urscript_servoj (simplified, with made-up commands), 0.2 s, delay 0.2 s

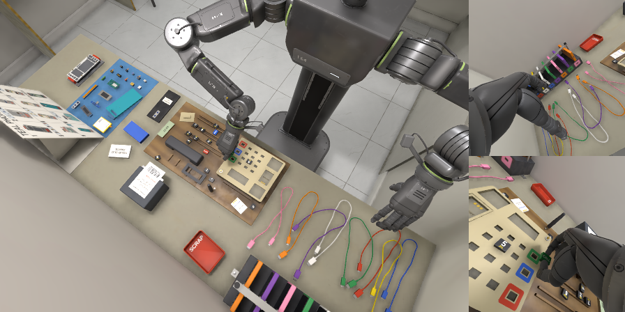R joints 76 45 -105 123 30 -74 92, 459 -117 889, -1 -1 -100, 100 2 -1, 5, tips 15 26 90, 15 50 92, 6 37 54, -9 35 49, -18 35 44. L joints 135 89 -115 131 79 -77 43, 424 333 1129, 0 0 -100, -100 0 0, 81, tips 13 10 103, 18 -89 104, 3 -90 105, -11 -90 102, -24 -88 86. Torso joints 753. Base. Camera 711 111 1738, -28 -23 -93, -58 81 -3
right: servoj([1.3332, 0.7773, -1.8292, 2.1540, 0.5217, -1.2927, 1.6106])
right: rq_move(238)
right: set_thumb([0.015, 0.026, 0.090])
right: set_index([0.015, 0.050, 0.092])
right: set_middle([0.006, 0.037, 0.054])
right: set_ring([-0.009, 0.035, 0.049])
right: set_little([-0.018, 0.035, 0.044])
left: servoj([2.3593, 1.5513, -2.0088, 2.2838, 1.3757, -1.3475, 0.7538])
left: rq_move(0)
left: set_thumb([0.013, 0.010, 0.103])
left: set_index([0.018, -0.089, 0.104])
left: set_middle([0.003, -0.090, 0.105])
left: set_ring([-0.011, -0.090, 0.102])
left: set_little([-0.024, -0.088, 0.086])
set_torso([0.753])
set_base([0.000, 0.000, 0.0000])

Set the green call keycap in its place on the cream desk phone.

right: servoj([1.3166, 0.7308, -1.8234, 2.1031, 0.5104, -1.2810, 1.6116])
right: rq_move(255)
right: set_thumb([0.015, 0.029, 0.088])
right: set_index([0.016, 0.045, 0.090])
right: set_middle([0.005, 0.037, 0.055])
right: set_little([-0.018, 0.034, 0.044])
set_base([0.000, 0.000, 0.0003])
